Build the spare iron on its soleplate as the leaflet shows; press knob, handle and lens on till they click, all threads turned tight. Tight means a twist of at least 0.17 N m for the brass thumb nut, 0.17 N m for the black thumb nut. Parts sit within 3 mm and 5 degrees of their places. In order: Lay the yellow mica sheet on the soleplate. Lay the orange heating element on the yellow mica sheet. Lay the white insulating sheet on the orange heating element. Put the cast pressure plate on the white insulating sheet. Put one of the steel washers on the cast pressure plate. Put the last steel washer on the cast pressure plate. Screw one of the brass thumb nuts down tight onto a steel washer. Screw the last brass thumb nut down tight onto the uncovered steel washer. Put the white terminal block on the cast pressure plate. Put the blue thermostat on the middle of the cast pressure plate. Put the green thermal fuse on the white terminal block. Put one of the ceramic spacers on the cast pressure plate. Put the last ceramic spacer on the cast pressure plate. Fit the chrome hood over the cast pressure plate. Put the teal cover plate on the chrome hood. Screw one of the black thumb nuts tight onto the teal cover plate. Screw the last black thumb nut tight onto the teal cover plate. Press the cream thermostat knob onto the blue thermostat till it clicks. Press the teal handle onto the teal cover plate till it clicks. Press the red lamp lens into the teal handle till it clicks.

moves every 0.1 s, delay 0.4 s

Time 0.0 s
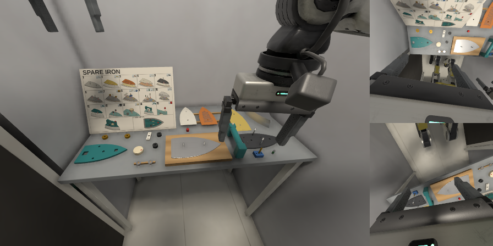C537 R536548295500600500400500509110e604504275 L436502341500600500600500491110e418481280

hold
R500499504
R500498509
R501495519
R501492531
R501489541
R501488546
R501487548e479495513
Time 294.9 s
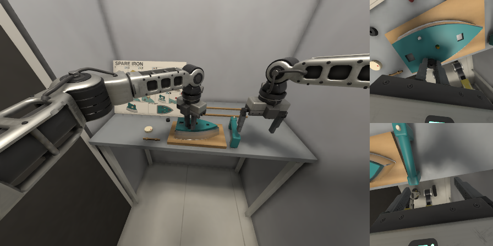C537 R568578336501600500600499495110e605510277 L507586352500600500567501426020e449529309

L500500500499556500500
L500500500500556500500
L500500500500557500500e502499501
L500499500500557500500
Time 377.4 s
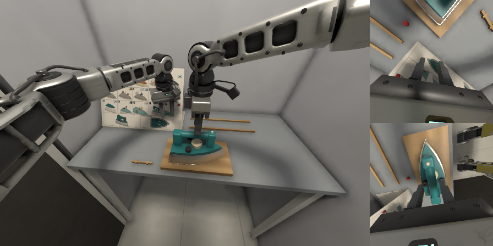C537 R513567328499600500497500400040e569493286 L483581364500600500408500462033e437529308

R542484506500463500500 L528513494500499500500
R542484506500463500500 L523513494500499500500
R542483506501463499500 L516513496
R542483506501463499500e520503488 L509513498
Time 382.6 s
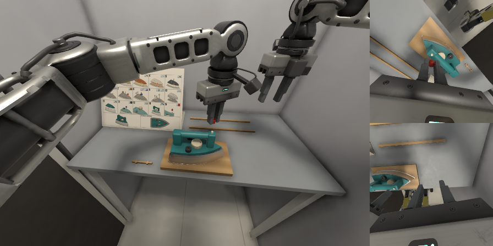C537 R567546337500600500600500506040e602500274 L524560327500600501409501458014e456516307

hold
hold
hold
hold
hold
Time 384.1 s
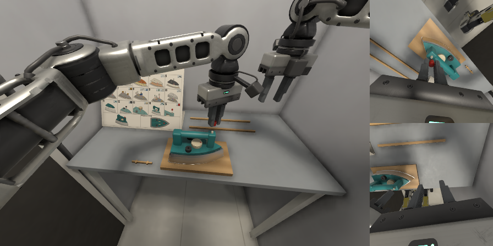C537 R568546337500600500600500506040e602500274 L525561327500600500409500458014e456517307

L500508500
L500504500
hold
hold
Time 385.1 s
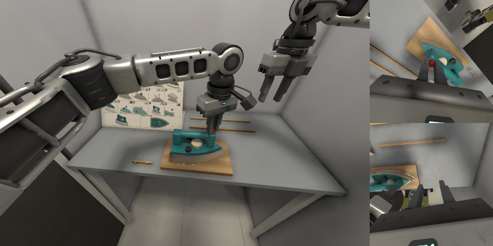C537 R568546337500600500600500506040e602500274 L525569327500600500409500458014e455521308

L500510501
L500512501
L500513501
R500501502500500500500 L500515501
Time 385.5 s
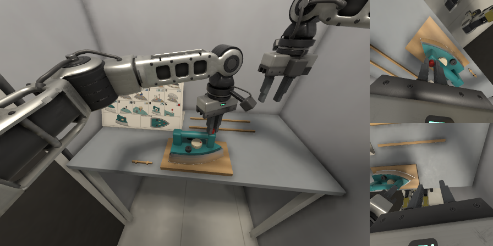C537 R568546337500600500600500506040e602500274 L525570327501600500409501458013e455522308

L500517501
L500519501
hold
hold
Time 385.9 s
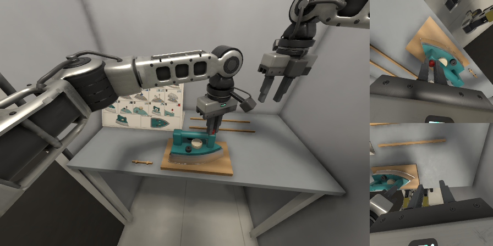C537 R568546337500600500600500506040e602500275 L525570327501600501409501458013e455522308

L500513501
L500509501
L500505501
L500501501
L500500501
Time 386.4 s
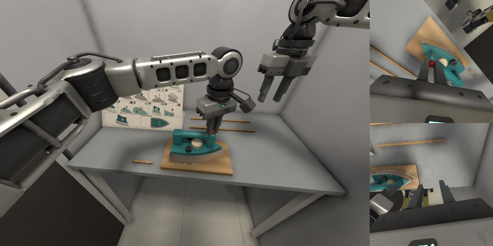C537 R567546337500600500600500506040e602500275 L525571327501600501409501458014e455523309

R500500500
hold
hold
hold
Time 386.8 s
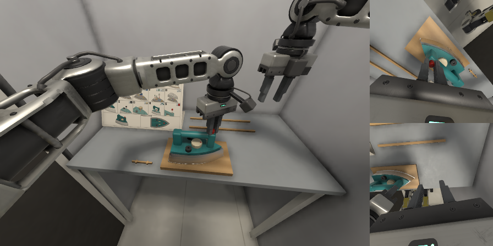C537 R567546337500600500600500506040e602500274 L525571327500600500409500458013e455522308

L500500501500500500525
hold
hold
hold
L500497499
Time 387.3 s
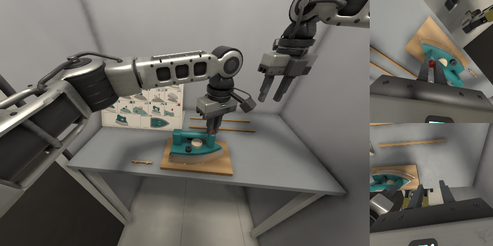C537 R567546337500600500600500506040e602500274 L525571327500600500409500458016e455523308

L500491500
L497484499e496488498
L492478496
L484477492
L477480488
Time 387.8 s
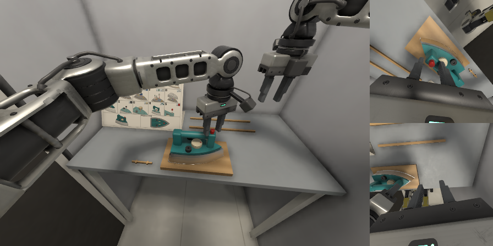C537 R567546337500600500600500506040e602500274 L525570327500600500409500458038e455522308

R500500500 L473485486
L472487486
L474490487
L478492489
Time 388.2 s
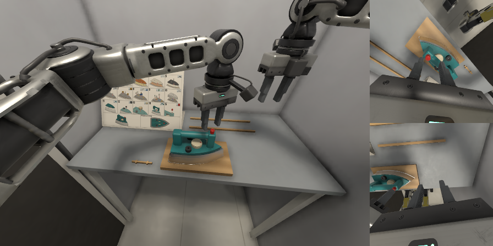C537 R567546337500600500600500506040e602500274 L521562325500600500409500458038e452517307

L483496492
L487501494
L492503495
hold
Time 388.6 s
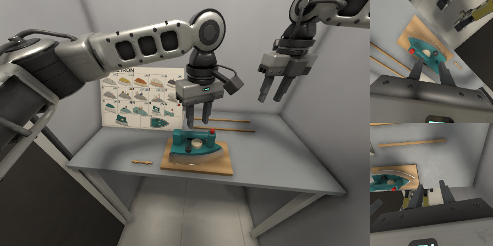C537 R567546337500600500600500506040e602500274 L510556319501600500409501458038e440515307

hold
hold
hold
hold
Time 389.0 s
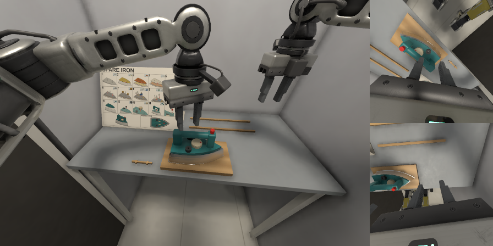C537 R567546337500600500600500506040e602500274 L504556316500600500409500458038e434516306

hold
hold
hold
hold
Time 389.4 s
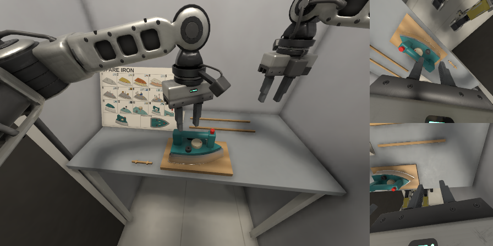C537 R567546337500600500600500506040e602500274 L504556316500600500409500458038e433516306

hold
hold
hold
hold
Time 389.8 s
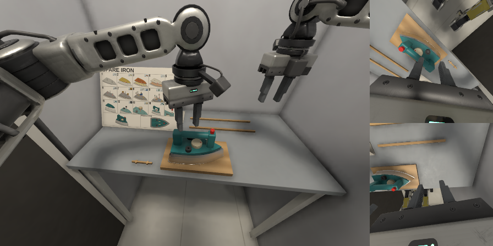C537 R567546337500600500600500506040e602500274 L504556316500600500409500458038e433516306

done
